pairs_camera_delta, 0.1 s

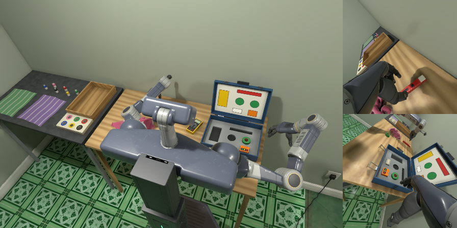R 595 141 1276, 10 67 74, -78 -40 47, 96, tips 15 -12 123, 21 106 124, 4 106 125, -13 107 122, -28 104 102. L -111 -105 1683, 11 67 73, 86 31 -41, 26, tips 15 -18 125, 15 -76 125, 6 -44 74, -10 -40 66, -21 -39 60. Base. Camera 1250, -10 -67 -74

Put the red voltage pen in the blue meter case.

R: position x=+0 y=+0 z=+0 rotation rx=+0.0 ry=+0.0 rz=+0.0 thumb thumb_x=+0 thumb_y=+0 thumb_z=+0 | L: position x=+0 y=+15 z=+19 rotation rx=+0.1 ry=-2.8 rz=-2.5 grip=+1 thumb thumb_x=+0 thumb_y=+0 thumb_z=+0 index index_x=+0 index_y=+0 index_z=+0 middle middle_x=+0 middle_y=+0 middle_z=+0 ring ring_x=+0 ring_y=+0 ring_z=+0 little little_x=+0 little_y=+0 little_z=+0 | base forward=+0 left=+0 turn_left=+0.0
